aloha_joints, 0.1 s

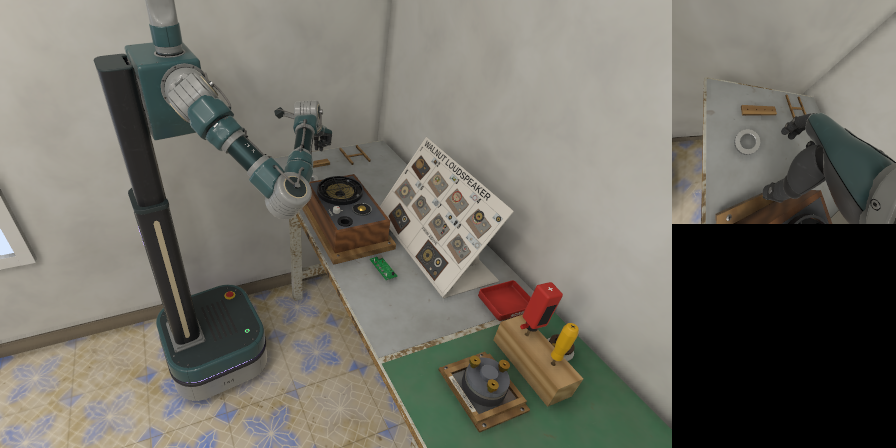R joints 33 48 -42 126 52 -73 15, 450 -80 154, -1 0 -100, 73 68 0, 83, tips 15 -2 124, 24 95 125, 7 95 126, -10 40 66, -21 39 59. Torso joints 770. Base. Camera -160 -1270 898, 40 68 -62, 87 -49 3
[0.581, 0.836, -0.738, 2.193, 0.907, -1.270, 0.256, 0.86, 0.015, -0.002, 0.124, 0.024, 0.095, 0.125, 0.007, 0.095, 0.126, -0.010, 0.040, 0.066, -0.021, 0.039, 0.059, 0.770, 0.000, 0.000, 0.000]

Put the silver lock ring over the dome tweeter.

[0.572, 0.729, -0.786, 2.198, 0.694, -1.359, 0.463, 0.86, 0.015, -0.002, 0.125, 0.024, 0.095, 0.125, 0.007, 0.096, 0.126, -0.010, 0.040, 0.066, -0.021, 0.039, 0.059, 0.770, 0.000, 0.000, 0.000]
